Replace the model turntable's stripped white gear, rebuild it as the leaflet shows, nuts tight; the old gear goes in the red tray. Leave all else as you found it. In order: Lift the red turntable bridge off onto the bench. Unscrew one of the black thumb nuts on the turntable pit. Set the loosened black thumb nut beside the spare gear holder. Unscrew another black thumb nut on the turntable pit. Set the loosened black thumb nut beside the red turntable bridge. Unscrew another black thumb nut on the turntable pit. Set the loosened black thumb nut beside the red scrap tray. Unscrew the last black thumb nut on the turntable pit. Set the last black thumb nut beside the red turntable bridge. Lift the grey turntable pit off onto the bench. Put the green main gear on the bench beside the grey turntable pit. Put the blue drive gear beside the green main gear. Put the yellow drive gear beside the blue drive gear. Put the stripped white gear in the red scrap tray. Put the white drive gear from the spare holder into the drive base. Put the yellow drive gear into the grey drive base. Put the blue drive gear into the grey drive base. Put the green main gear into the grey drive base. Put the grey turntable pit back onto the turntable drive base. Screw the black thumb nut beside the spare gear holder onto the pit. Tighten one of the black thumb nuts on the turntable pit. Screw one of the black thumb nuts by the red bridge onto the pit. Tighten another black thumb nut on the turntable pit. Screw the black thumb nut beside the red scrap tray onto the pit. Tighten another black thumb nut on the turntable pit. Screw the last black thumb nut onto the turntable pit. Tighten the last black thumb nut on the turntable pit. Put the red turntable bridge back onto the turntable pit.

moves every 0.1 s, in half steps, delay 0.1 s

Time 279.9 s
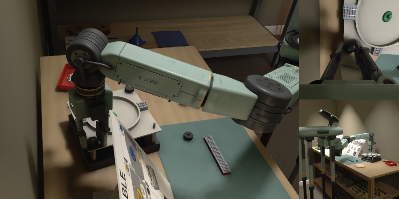C539 R475648394500600500583499556033e563604381

R497500499500394500500
R500500500500392500500
R500500500500392500500
R500500500500392500500
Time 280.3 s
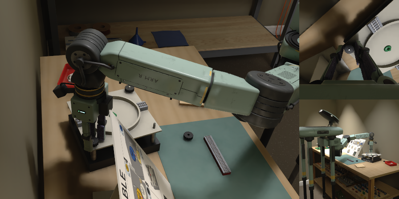C539 R475648394500600500522500598033e563601381

R499500498500392500500
R500500500500392500500
R502500499500394500500
R502500499500396500467
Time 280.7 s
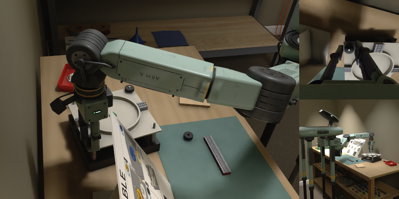C539 R475648394500600500448500586033e564598382

R502498499500422500500
R500500500500464500500
R500500500500526500500
R500500500500580500500
